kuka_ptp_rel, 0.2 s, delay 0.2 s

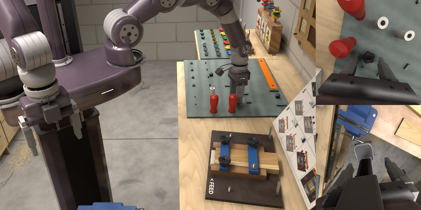R joints -11 -9 32 118 0 39 11, 321 -138 1162, 0 0 -100, 0 -100 0, 94. L joints 81 58 28 65 0 30 -15, 135 644 904, 0 0 -100, -91 40 0, 57. Torso joints 860. Base. Camera 957 -245 1630, -72 44 -54, 55 84 -4

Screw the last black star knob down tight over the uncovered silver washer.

L: PTP_REL {A1 0.02, A2 0.28, A3 0.02, A4 -0.17, A5 0.01, A6 -0.12, A7 -0.02}
